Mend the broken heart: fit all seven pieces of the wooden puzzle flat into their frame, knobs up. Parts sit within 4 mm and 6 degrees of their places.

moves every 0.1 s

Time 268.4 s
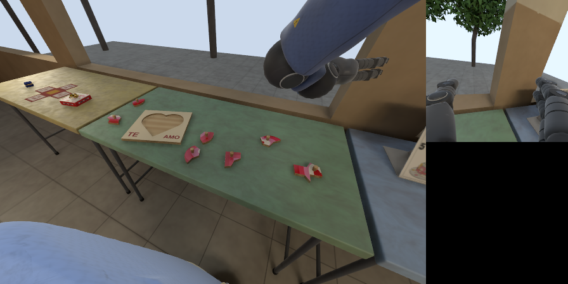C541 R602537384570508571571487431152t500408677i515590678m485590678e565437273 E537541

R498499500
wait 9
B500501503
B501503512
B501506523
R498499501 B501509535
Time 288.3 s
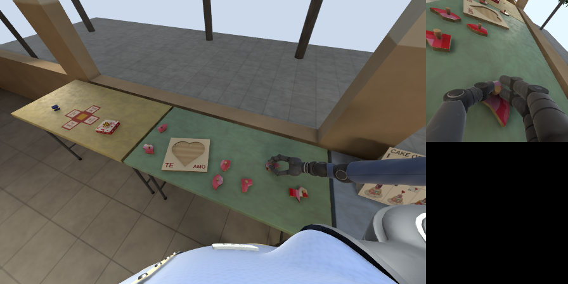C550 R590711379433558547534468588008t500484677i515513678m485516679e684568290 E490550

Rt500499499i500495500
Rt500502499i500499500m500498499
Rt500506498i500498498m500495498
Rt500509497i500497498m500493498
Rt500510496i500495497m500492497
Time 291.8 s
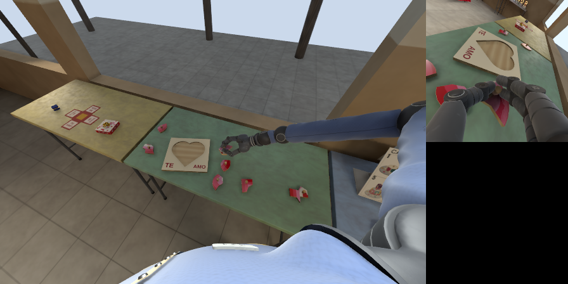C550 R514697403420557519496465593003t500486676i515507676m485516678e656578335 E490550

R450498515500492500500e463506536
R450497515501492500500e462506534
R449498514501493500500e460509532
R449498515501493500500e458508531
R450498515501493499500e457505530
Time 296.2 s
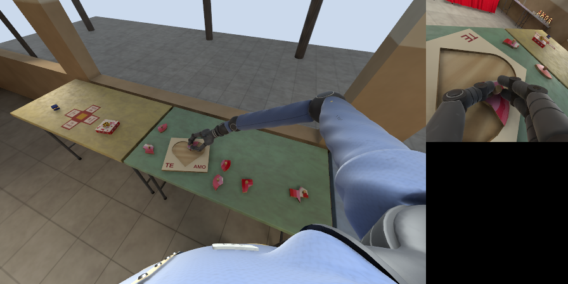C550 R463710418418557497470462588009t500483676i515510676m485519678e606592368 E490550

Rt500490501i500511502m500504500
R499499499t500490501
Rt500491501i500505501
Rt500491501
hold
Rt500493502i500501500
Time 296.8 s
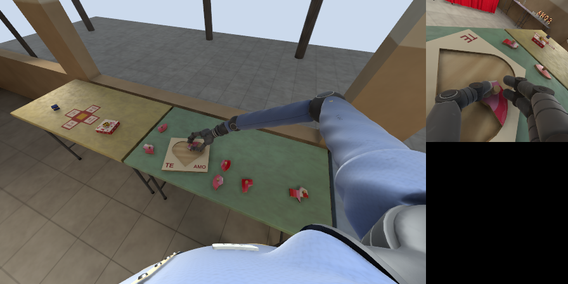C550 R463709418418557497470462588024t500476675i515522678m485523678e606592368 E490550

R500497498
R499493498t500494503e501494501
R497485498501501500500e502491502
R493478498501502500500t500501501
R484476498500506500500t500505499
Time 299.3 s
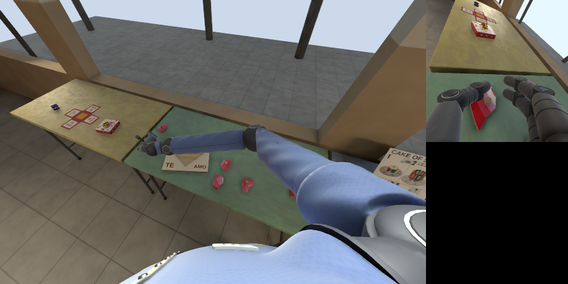C550 R388698418450555567560467572025t500476677i515523678m485523678e546628362 E490550

hold
R500507497
R501515495
R501522495500500501500e497508494
R500522496e495507495
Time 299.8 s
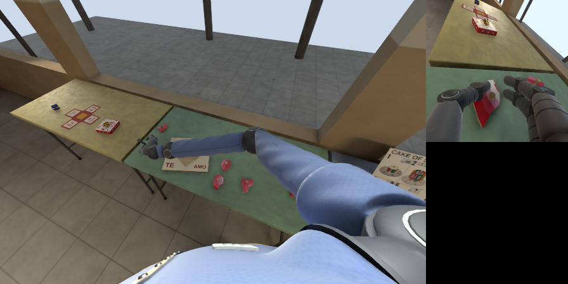C550 R388705416449554567561467572025t500476677i515523678m485523678e545630360 E490550

R500520497e495506495
R500515498t500505500i500496500m500495500e495505496
R499508498t500506500i500495500m500494500
R499504499t500506500
Rt500506500i500495500m500494500
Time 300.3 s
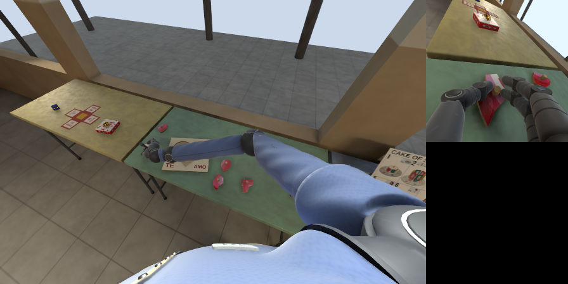C550 R388712416449554567561467572014t500482677i515518678m485518678e543632359 E490550

R500500499t500506500i500495500m500494500
Rt500506500i500495500m500494500
Rt500501499i500495500m500499499
Ri500495500
Ri500495500
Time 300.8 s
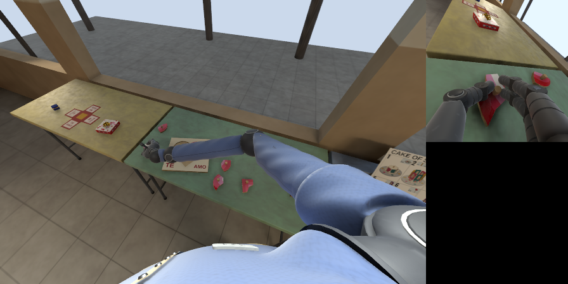C550 R389712416449554567561467572007t500484677i515511678m485516679e543632359 E490550

Ri500495500
Rt500503499i500499499m500497499
Rt500507498i500498498m500494498
R499498499t500510496i500497497m500492497
R499495499
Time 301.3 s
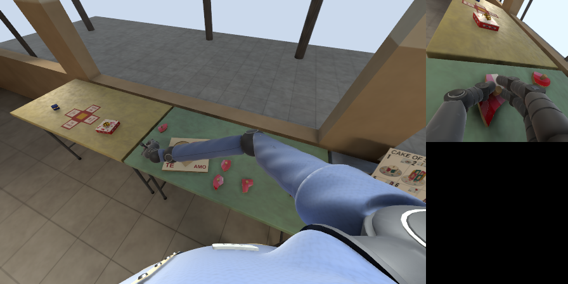C550 R388711416449554567561467572002t500487676i515507676m485516678e543632359 E490550

R499491499t500507497i500497499m500491497
R500485499
R500479499i500499500e503494505
R499475499e504492506
R499475499e503495504
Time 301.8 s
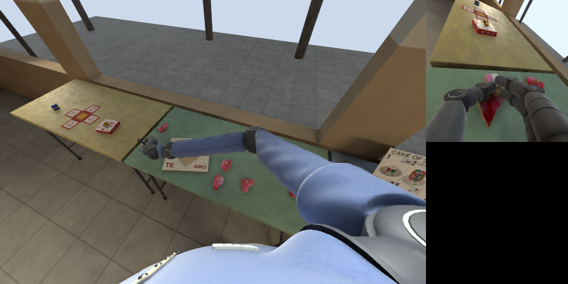C550 R388702416449554567561467572001t500487676i515505675m485517678e546629361 E490550

R499481499e503497502
R500488499e501498502
R499494499
R499497499
hold
hold
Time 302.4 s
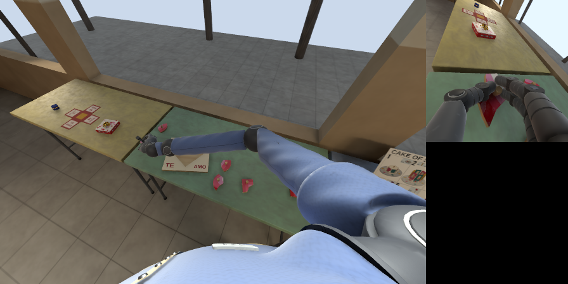C550 R388698416449554567561467572001t500487676i515505675m485517678e547628362 E490550

R505499498500498500500t500505498i500501500m500492497
R513499497500496500500t500504499i500501501
R527499495500492499500i500502501e534492506
R538498493501488499500t500503499m500493498e549486508
R547498493501485500500m500492497e559482507
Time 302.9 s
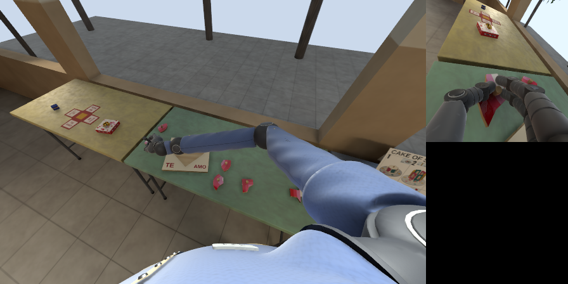C550 R399697414443554562552466578002t500486676i515506676m485516678e561625364 E490550

R551500491500483500500e563481504
R552499491500482499500e563478502
R552500490501482499500m500493498e560477500
R553500491501482500500e558476497
R553500491500482500500i500501500e555475495
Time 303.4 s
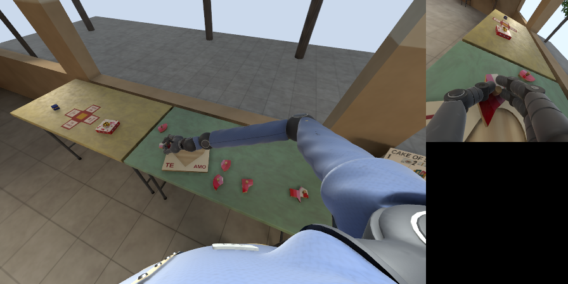C550 R425697409427554543526465590003t500486676i515506676m485516678e592613364 E490550

R553500491500482499500e550474494
R552499491501482499500e547474493
R552500492501483500500e544475491
R551499492500483500500e538476491
R545501492500484500500e531480492
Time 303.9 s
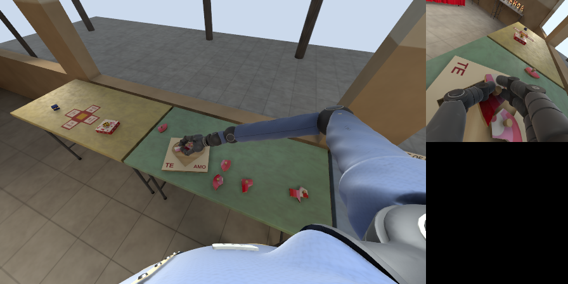C550 R453698404418554520498463593003t500486676i515507676m485516678e616601360 E490550

R538503493500486499500e522485494
R529508495500490499500e513492496
R521511497500493500500e507496497
R511513497500495500500e501503498
R505510498e499504499
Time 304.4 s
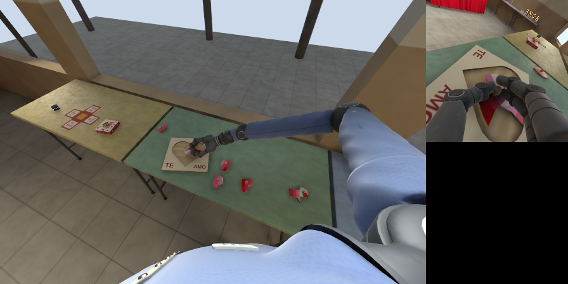C550 R467702402416554506483463591003t500486676i515507676m485516678e623597357 E490550

R501506499
R500503499
hold
hold
hold
R499500499
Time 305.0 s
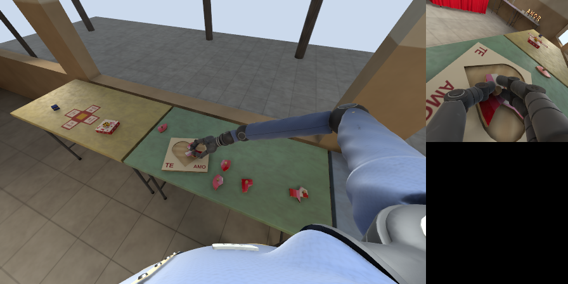C550 R467704402416554505482463591003t500486676i515507676m485516678e623597357 E490550

R499501500
R499502500501499500500
R499503499
R499505499
R499504499
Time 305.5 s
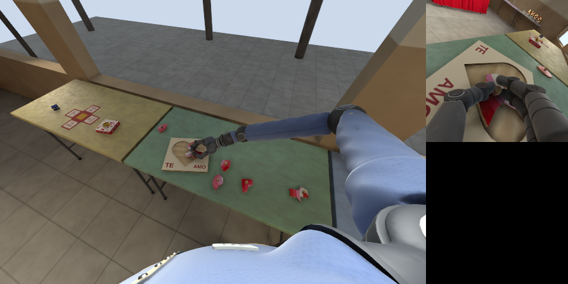C550 R467707402416554505481462591003t500486676i515507676m485516678e622599357 E490550

R499502500
R499500500
R499501500
R500502499
R501503498
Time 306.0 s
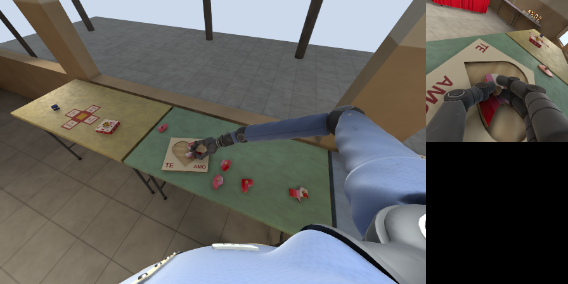C550 R467709402416554505481462591003t500486676i515507676m485516678e621600357 E490550

R502502498
R501501499
R500500499
hold
R499499499
hold
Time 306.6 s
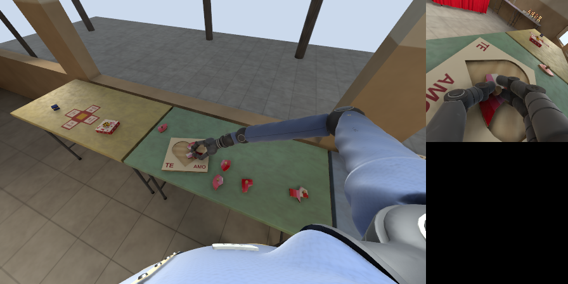C550 R468710402416554505481462591003t500486676i515507676m485516678e622600357 E490550

hold
Rt500502499m500494498
Rt500501500m500498499
Rt500499500i500501500m500501500
Rt500498500i500503500m500502500
Rt500497500i500504500m500503500
Rt500496500i500505500m500504500
Rt500493500i500511501m500507500
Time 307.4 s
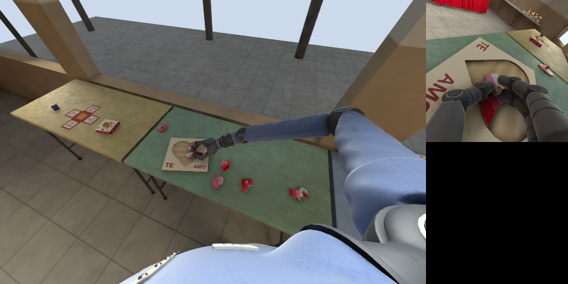C550 R468710402416554505481462591010t500482677i515511676m485519679e622600357 E490550

Ri500511502m500504500
Rt500494500
Rt500494501i500505501
Rm500499499
Rt500495501
Rt500495501
